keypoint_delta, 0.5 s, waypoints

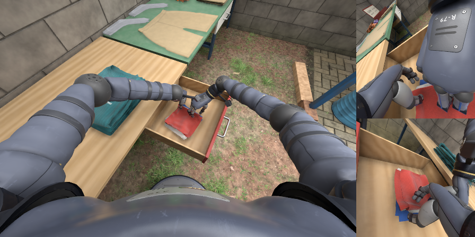R 106 664 416, -8 100 -3, -94 -9 -34, 37, tips 15 21 124, 23 73 125, 6 73 125, -10 41 65, -21 39 58. L 23 663 481, -2 100 -7, -26 -7 -96, 37, tips 15 -21 124, 24 -73 125, 6 -73 125, -10 -40 66, -22 -40 58. Base. Head 0 60. Camera 1380, 0 87 50, 100 0 0

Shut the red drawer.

R501499500500499502509502504t500500500i500500500m500500500r500499501l500500502 L501500502501501509500498500t500500500i500500501m500501500r500500499l501501501 B500500500
